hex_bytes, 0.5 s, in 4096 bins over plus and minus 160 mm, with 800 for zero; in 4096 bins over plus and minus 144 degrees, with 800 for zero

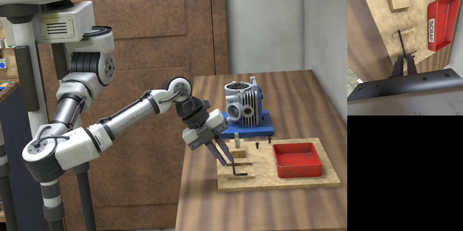R 88 601 1375, 51 86 -6, 86 -51 -4, 11. Base. Camera 657, -3 32 95, 100 8 0

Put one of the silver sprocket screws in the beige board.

9F691D6CD8407F78BEDAF800800800
